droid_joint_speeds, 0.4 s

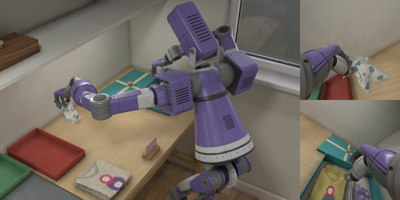R joints 128 34 -111 110 54 -55 73, 544 -33 183, 5 2 -100, 94 33 5, 44, tips 15 18 124, 21 76 125, 4 77 125, -12 77 122. L joints 99 81 -80 87 53 -47 51, 553 551 177, 14 8 -99, -86 -49 -17, 0, tips 15 -36 125, 22 -51 126, 4 -51 125, -13 -47 122. Torso joints 425. Base. Camera -1077 965 1281, 72 -42 -55, -51 -86 0

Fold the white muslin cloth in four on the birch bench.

[0.00, 0.00, 0.00, 0.00, 0.00, 0.00, 0.00, 0.54, 0.000, 0.000, 0.000, 0.000, 0.000, 0.000, 0.000, 0.000, 0.000, 0.000, 0.000, 0.000, 0.05, 0.13, 0.07, 0.30, -0.01, -0.16, 0.03, 1.00, 0.000, 0.000, 0.000, 0.000, 0.000, 0.000, 0.000, 0.000, 0.000, 0.000, 0.000, 0.000, 0.000, 0.000, 0.000, 0.000]
